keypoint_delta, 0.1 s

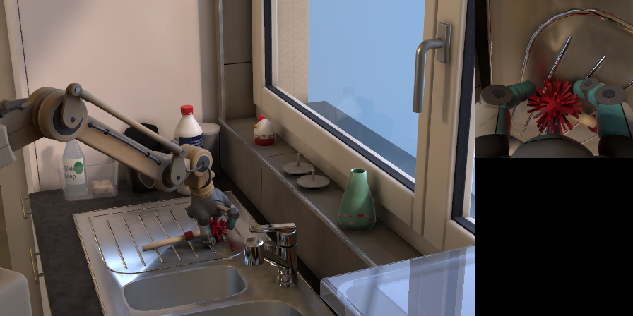R -79 874 1851, 21 95 22, -95 25 -19, 57, tips 0 -38 119, 35 20 119, -33 19 119. Camera 907, -1 35 94, 100 3 0

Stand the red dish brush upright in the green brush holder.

R501489500485504497513496503t500511495i485492494m515491492
